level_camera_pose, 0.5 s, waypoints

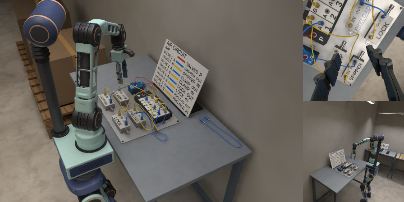R -155 899 1388, 6 100 -2, -29 0 -96, 60. Base. Camera 1161, 0 61 79, 100 -1 0
R461725597506600498471500404060 B500500500

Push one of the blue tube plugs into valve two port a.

R484730591500600499462499408048
